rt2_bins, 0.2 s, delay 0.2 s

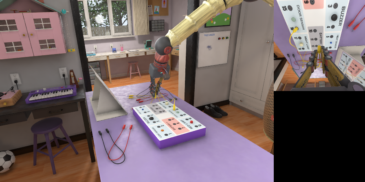R 786 -188 160, 10 -38 -92, 97 23 0, 10. Base. Camera 963 677 490, -8 -94 -34, -99 11 -6

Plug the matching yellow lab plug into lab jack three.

0 138 165 126 128 128 128 244 128 128 128
